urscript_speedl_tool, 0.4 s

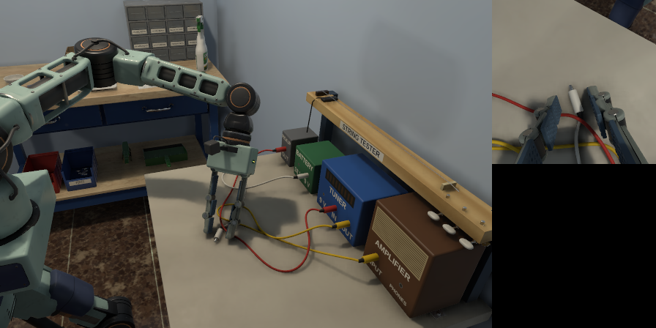R -52 545 616, -18 85 -50, -94 1 34, 40. Camera 1390, 0 53 85, 100 -1 0

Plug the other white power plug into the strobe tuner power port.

speedl(in_tool([-0.001, 0.000, 0.000, 0.00, 0.00, 0.00]), a=5)
rq_move(211)
